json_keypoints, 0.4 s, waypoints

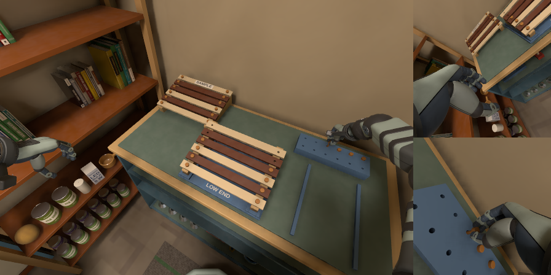R 628 -522 76, 0 0 -100, 94 -34 0, 7, tips 13 29 104, 20 48 106, 4 48 105, -8 34 50. L 397 378 258, 1 -1 -100, -94 34 -1, 45, tips 13 -11 104, 18 -68 105, 3 -68 106, -11 -68 102. Base. Head 0 49. Camera 133 -1 671, 66 0 -75, 0 -100 0
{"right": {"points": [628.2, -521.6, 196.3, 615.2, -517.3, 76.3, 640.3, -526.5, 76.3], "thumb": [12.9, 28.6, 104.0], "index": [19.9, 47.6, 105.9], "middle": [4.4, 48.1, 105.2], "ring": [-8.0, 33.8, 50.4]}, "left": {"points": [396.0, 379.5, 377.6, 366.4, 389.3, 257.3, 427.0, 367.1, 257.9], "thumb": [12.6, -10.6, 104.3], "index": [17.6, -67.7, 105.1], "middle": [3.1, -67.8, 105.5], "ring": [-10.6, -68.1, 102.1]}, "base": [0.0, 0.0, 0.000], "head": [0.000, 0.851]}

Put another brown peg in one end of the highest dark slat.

{"right": {"points": [615.1, -493.7, 245.5, 605.7, -492.9, 125.5, 624.9, -498.3, 125.6], "thumb": [13.7, 40.5, 99.7], "index": [18.4, 40.6, 103.6], "middle": [4.6, 43.0, 103.1], "ring": [-8.0, 34.3, 48.2]}, "left": {"points": [395.5, 379.8, 377.6, 365.8, 389.5, 257.3, 426.7, 367.2, 258.0], "thumb": [12.7, -10.2, 104.1], "index": [17.7, -67.5, 104.8], "middle": [3.1, -68.0, 105.6], "ring": [-10.6, -68.3, 102.1]}, "base": [-0.1, -0.1, 0.000], "head": [-0.002, 0.849]}
